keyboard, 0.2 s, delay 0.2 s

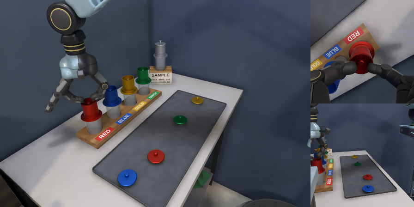R -251 370 590, -1 100 0, -95 -1 -32, 20, tips 0 -23 158, 30 122 160, 0 20 160, -30 117 163. Camera 530, -1 55 83, 100 2 0

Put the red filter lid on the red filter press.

> d6 r16 s4
